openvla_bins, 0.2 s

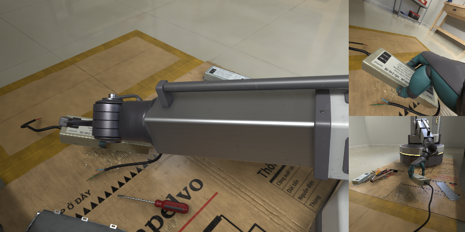R -180 41 721, -28 61 75, 3 -77 64, 63, tips 15 10 123, 21 89 123, 4 87 123, -13 88 119, -28 87 105. Camera 655, 0 -73 -68

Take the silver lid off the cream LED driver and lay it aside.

128 128 128 128 128 128 131 128 128 128 128 128 128 128 128 128 128 128 128 128 128 128
